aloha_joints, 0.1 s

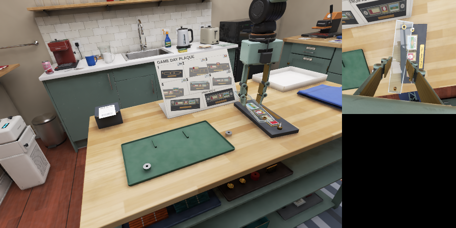R joints -5 50 93 1 37 22, 872 74 109, 0 1 -100, -31 -95 -1, 55. Torso joints 225. Camera 331 615 464, 83 -26 -50, -34 -94 -9
[-0.083, 0.872, 1.626, 0.019, 0.640, 0.388, 0.31, 0.225]

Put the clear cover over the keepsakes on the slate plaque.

[-0.035, 0.877, 1.644, 0.004, 0.620, 0.220, 0.26, 0.225]
